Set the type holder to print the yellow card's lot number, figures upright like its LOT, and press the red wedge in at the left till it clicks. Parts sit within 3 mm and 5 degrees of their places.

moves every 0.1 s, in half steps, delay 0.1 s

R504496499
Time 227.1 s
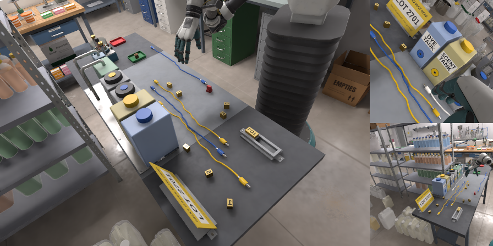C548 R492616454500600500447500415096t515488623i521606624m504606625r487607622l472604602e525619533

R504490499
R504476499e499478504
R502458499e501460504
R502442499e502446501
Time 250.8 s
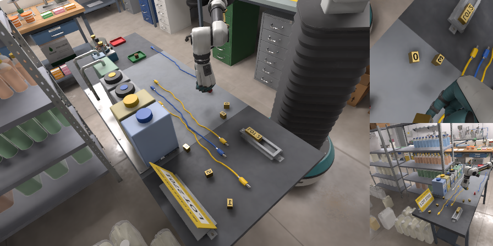C548 R501646431463589528553545428011t516527625i516561626m507545563r490542556l478542551e531579507

R556496464480442481500
R558498463476442482500
R558498463472444483500
R558498463470446483500
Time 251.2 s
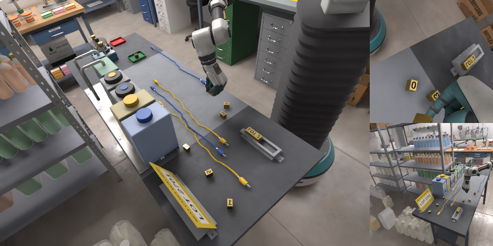C548 R512646422469595500582527449011t516527625i516561626m507545563r490542556l478542551e531579506

R560498462467446484500
R560498462465448485500
R562498462461448486500
R562498462457450489500
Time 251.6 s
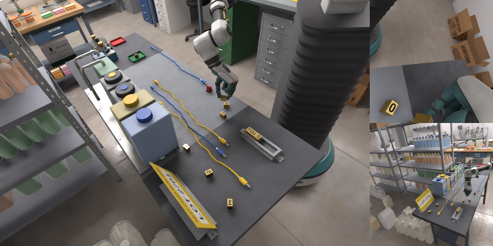C548 R524646413484594468597509478011t516527625i516561626m507545563r490542556l478542551e532583505

R563498464456454490500
R563496466456458491500
R554494470460464492500
R540494479470474496500
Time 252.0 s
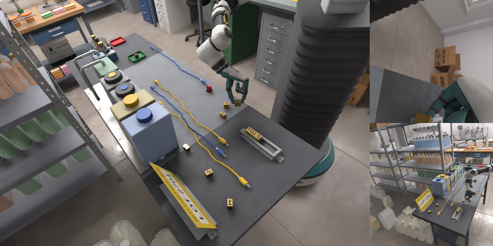C548 R536646405503580441600500505011t516527625i516561626m507545563r490542556l478542551e535589503

R523494487482486497500
hold
hold
R500498500500500500500
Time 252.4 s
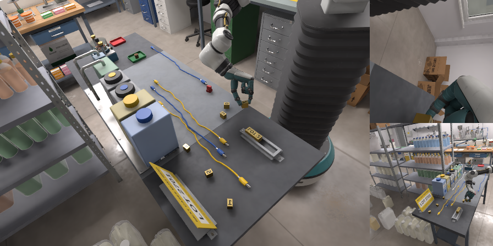C548 R539645404508575435599500511011t516527625i516561626m507545563r490542556l478542551e536591503

hold
hold
hold
B498497504
B496493512
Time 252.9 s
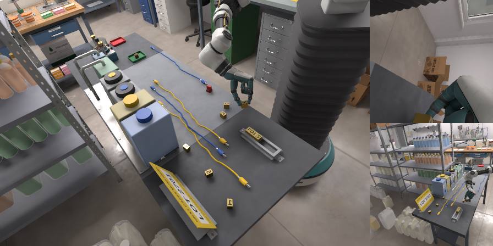C548 R539645403508575435599499511011t516527625i516561626m507545563r490542556l478542551e536591503

B493487521
B490481529
B487476536
B484471543
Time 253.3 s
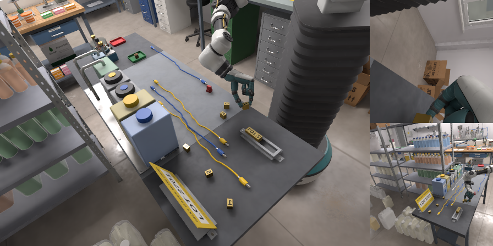C548 R540645400512575436598500518011t516527625i516561626m507545563r490542556l478542551e528591499

B483468548
B482465553
B482465555
B481463556
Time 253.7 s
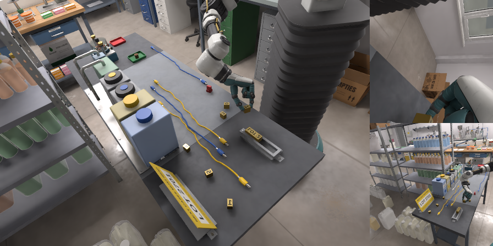C548 R540645396521575438595499532011t516527625i516561626m507545563r490542556l478542551e515591490

B481463556
B481464555
B482466552
B484469548
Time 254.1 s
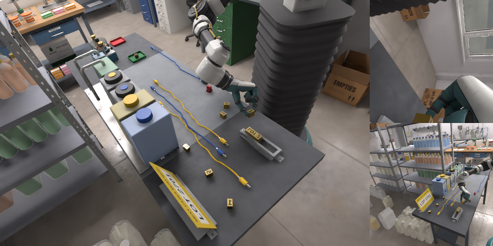C548 R543645390531575442588499547011t516527625i516561626m507545563r490542556l478542551e502591480

B486473542
Rt500513496 B488477535
B490481528
B493487520
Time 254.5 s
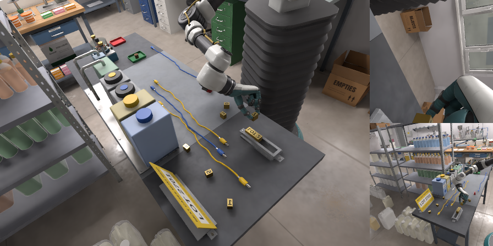C548 R545645386538575446582499557011t515528624i516562626m507545563r490542556l478542551e495591471

B496493512
hold
hold
hold
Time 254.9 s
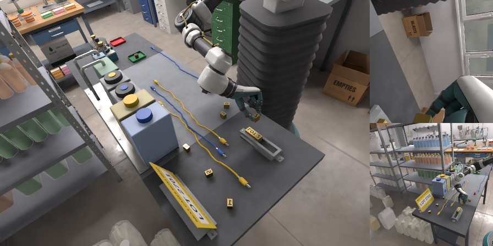C548 R546645385539575447581500559011t515528624i516562626m507545563r490542556l478542551e494591469

hold
hold
hold
hold
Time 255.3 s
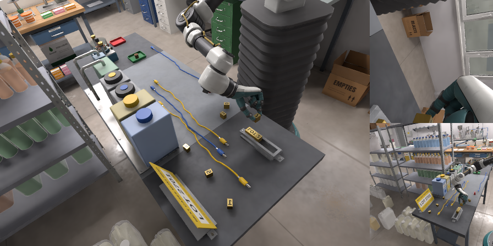C548 R546645384539575447581499559011t515528624i516562626m507545563r490542556l478542551e494591469

hold
hold
R506500490
R510506475
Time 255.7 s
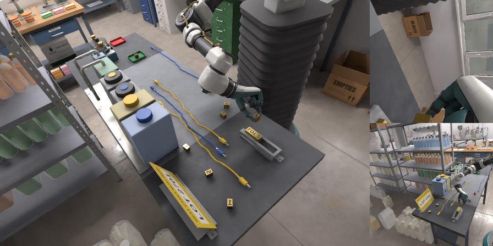C548 R546645384539575447581500559011t515528624i516562626m507545563r490542556l478542551e494592469

R517518448501502502500
R522528431502504501500
R525536433502504501500
R519538449
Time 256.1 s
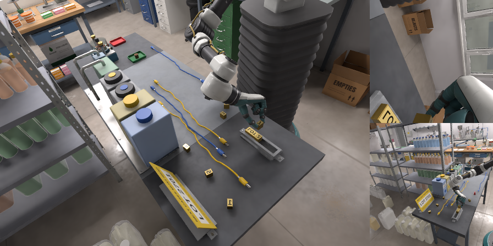C548 R548650374538576447581499558011t515528624i516562626m507545563r490542556l478542551e509605460

R511530472501502502500
R504518491
R501506502
R501500504
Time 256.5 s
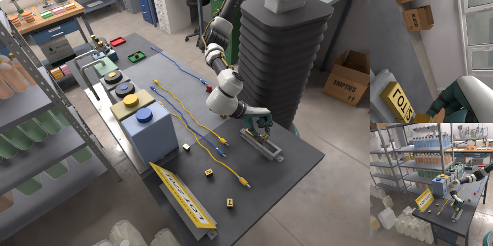C548 R550656368538577448582499557011t515528624i516562626m507545563r490542556l478542551e516608456

hold
hold
hold
R501500502
R499502504500498500500
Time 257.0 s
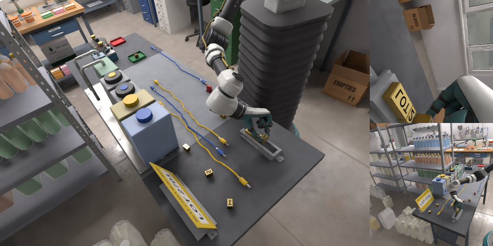C548 R550656368537576447582499557011t515528624i516562626m507545563r490542556l478542551e516608456

R499504504
R499504504502498499500
R501508504
R501508504
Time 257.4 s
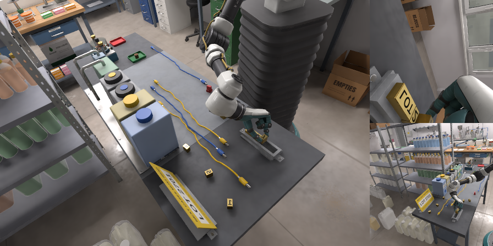C548 R550658369538577449581499558011t515528624i516562626m507545563r490542556l478542551e517608455

R501510504
R501508502t502512497
R501508502
R501508504
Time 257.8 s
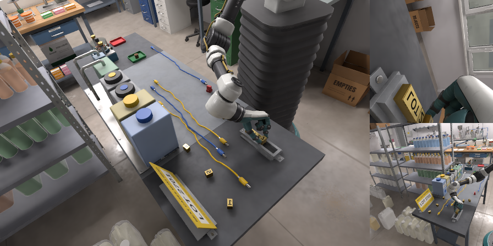C548 R550660369538577449581498558011t516528624i516562626m507545563r490542556l478542551e518609455

R500506506
R498502507
R498498507
hold
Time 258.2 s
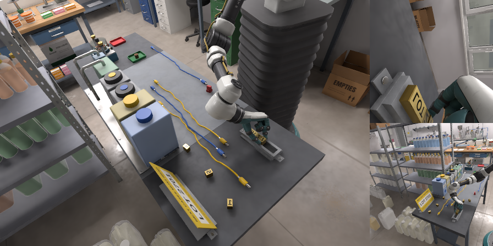C548 R549662370538577449581499558011t515528624i516562626m507545563r490542556l478542551e518609455

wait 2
R499498504t501506499i501495499
R499496504t500499500i500501500
R499490504t500498500i500502500
R499480504t501496500i500504500
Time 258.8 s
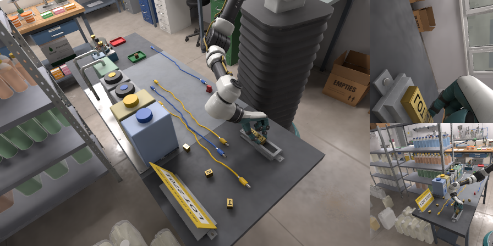C548 R549662370538577449581498558013t515526624i515563626m507545563r490542556l478542551e517609456

R501462504500502500500t501490500i500512499m500499503r500499502l500499501
R502450506503504503500t500492500r500499504l500499503
R500454515515510508500t500497500i500507500m499500506r501497505l501497504
R497464526527516513500i500501500m499500506r500499506l501499505
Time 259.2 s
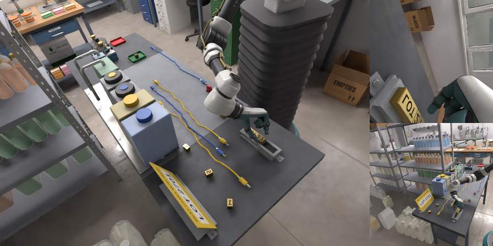C548 R549655371536578449582499557026t515518624i515574625m507544566r490541559l478540553e513606458

R494476537538526518500m500500506
R492484546544532523500m500499505r500501503l500500503
R494486547544538525500r500500502
R494486547540542526500r500500502l500500502
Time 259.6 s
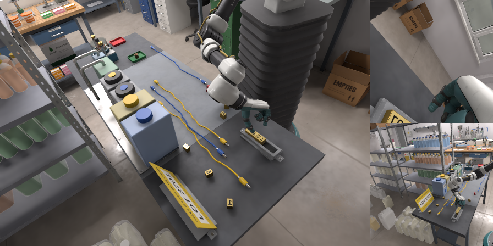C548 R546652379517593467591497540025t515519624i516574625m506544573r490541564l478539558e509605461

R494488547539546527500
R494492547536546525500
R498494546534548526500
R498492546530552527500
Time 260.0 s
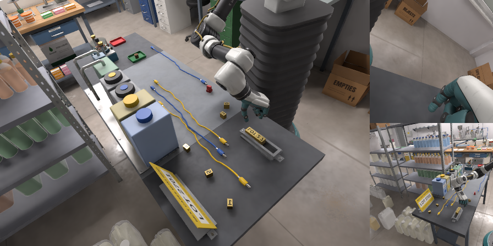C548 R544650389494599490599507512025t515519624i516574625m506543574r490541566l478539559e507606465

R500494544528554525500
R499494542523554525500
R501498539521556523500
R501498539517558524500
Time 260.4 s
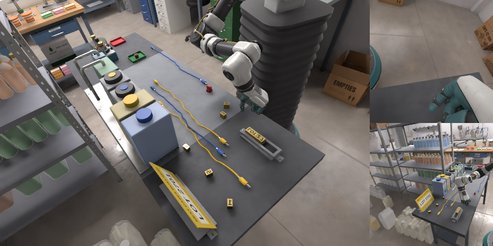C548 R543650398478597513595525479025t515519624i516574625m506543574r490541566l478539559e507608469

R501498535515560523500
R503496534510560522500
R502496531508560521500
R502500531505560519500
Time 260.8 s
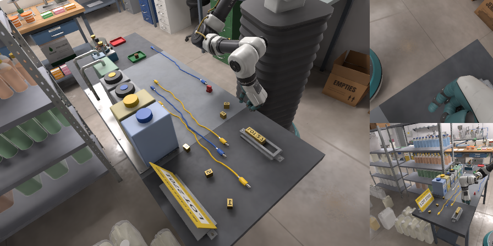C548 R543649406473591532574541447025t515519624i516574625m506543574r490541566l478539559e509611474

R504500528501562518500
R503498526499562517500
R505498524496562514500
R503498520495558512500
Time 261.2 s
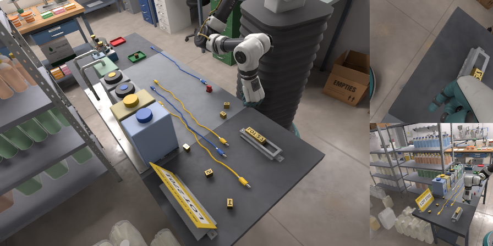C548 R543649411479588543541548422025t515519624i516574625m506543574r490541566l478539559e512615480

R502498514496538507500
R502498506497518505500
R502498499
hold
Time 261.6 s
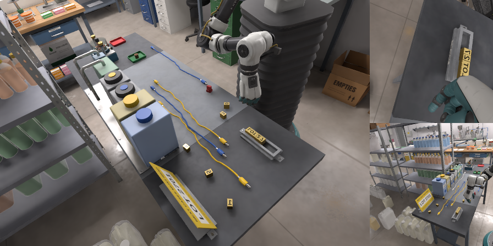C548 R543650414485588545519547414025t515519624i516574625m506543574r490541566l478539559e514617483

hold
hold
hold
R504498499
hold
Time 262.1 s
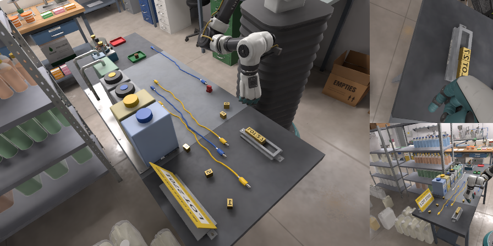C548 R543650413485588545520547414025t515519624i516574625m506543574r490541566l478539559e515617483

hold
hold
R504498505497522503500
R503498510491546507500
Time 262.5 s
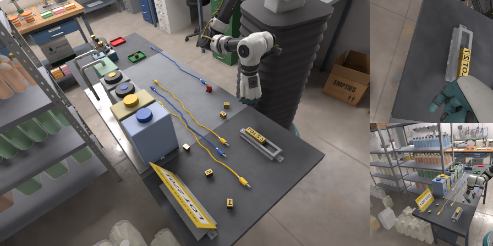C548 R543650414486588545516547413025t515519624i516574625m506543574r490541566l478539559e516618483

R500496516486560508500
R499496519484562509500
R497498518483562507500
R496500514483562505500
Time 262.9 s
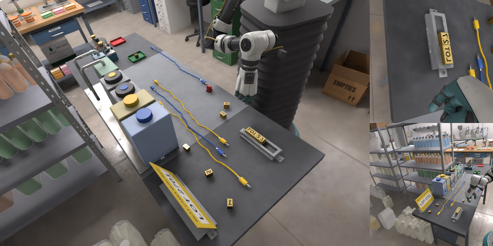C548 R543650417499592539476537410025t515519624i516574625m506543574r490541566l478539559e521622490

R494500510478560504500
R493500512478560504500
R491498513476558505500
R488496516476558503500
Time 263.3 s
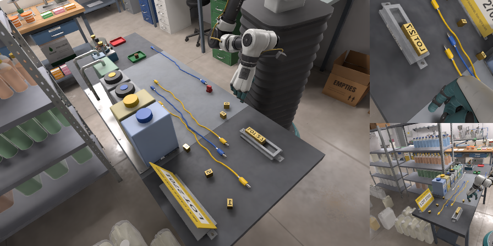C548 R542650418510597522440524423025t515519624i516574625m506543574r490541566l478539559e528626498

R485498514473558501500
R483502515473560501500
R483502513471558502500
R481500516469556502500
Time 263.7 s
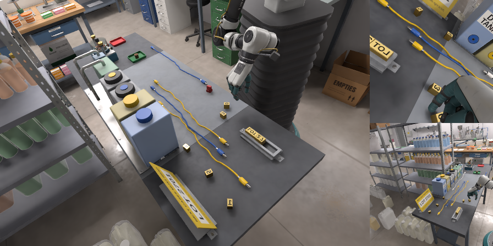C548 R538650420514599499414511450025t515519624i516574625m506543574r490541566l478539559e534627507

R480498518468554503500
R479496520468554503500
R479498520466554503500
R477500521461554502500
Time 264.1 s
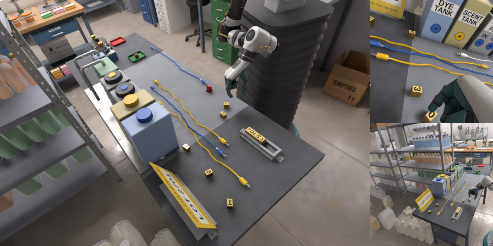C548 R534650423507596473402502483025t515519624i516574625m506543574r490541566l478539559e541627516

R477500523459550503500
R480498524459546503500
R485502521466536503500
R490508515473526501500
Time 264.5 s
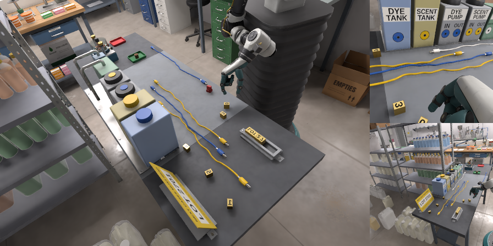C548 R529650427492585448401500514025t515519624i516574625m506543574r490541566l478539559e546625526

R496516507486514502500
R501520502494506500500
R502518499498502501500
R502510499
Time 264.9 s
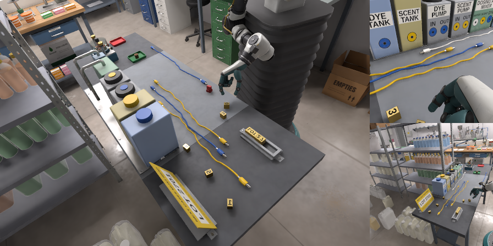C548 R528654428489581443402500520025t515519624i516574625m506543574r490541566l478539559e547624528

R502504499
hold
hold
hold
R500498494
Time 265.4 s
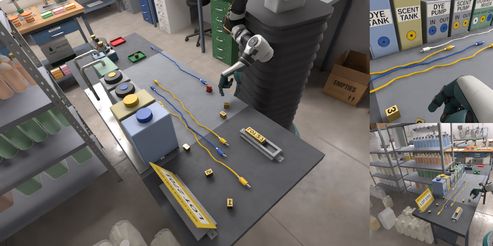C548 R527654428488581443402500520025t515519624i516574625m506543574r490541566l478539559e547624529

R497502490
R491512484502498499500
R488524478502496499500
R490536480
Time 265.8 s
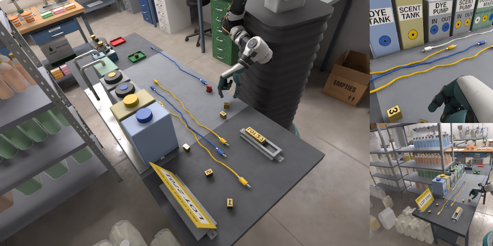C548 R526657426489582444402500519025t515519624i516574625m506543574r490541566l478539559e543624526

R494540485t500505500i500495500
R500532494
R503520497t500505500i500495500
R504510499t499504500i499495500
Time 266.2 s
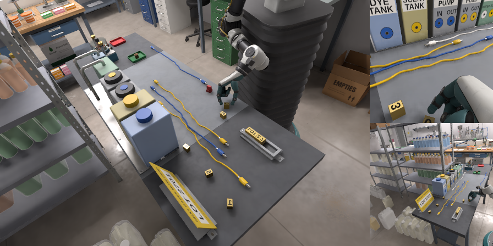C548 R525664424490582443402500519018t515524624i516569625m506543574r490541566l478539559e542624525

Rt499504500i499495500
Rt500504500i500495500
Rt500504500i500494500
Rt500505500i500494500
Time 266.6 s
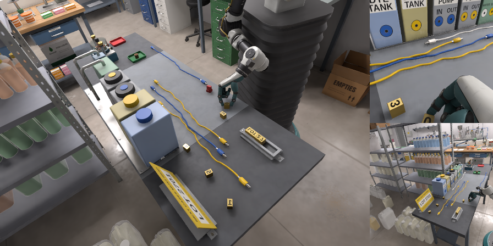C548 R525664424490582443402500518011t515528625i515565626m506543574r490541566l478539559e542624525

Rt500503499i500496499
Rt501508497i501493497m500500498r500500498l501500499
R502498499t501512496i502489496m500500497r500500497l501500497
Rm500500497
R502490499499500502500i502489497m500500497r500500497l501500497
